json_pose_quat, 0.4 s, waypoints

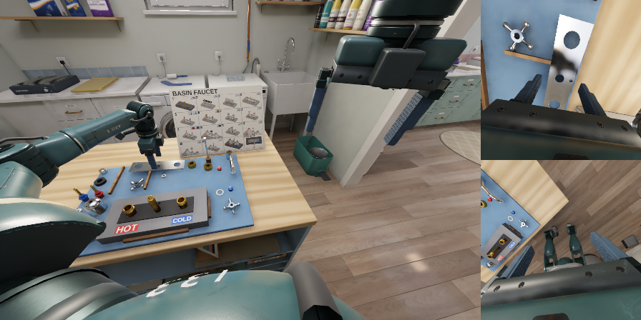R 388 -66 357, 0 0 -100, 0 -100 0, 110. L 468 521 58, -5 8 -100, 87 50 0, 72. Base. Camera 109 28 492, 71 25 -66, 33 -94 0
{"right": {"position": [0.388, -0.066, 0.357], "rotation": [0.000, -1.000, 0.000, 0.000], "gripper": 0.110}, "left": {"position": [0.468, 0.521, 0.058], "rotation": [0.039, -0.501, -0.864, -0.021], "gripper": 0.072}, "base": [0.000, 0.000, 0.000]}

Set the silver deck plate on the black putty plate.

{"left": {"position": [0.468, 0.523, 0.035], "rotation": [0.039, -0.501, -0.865, -0.023]}}
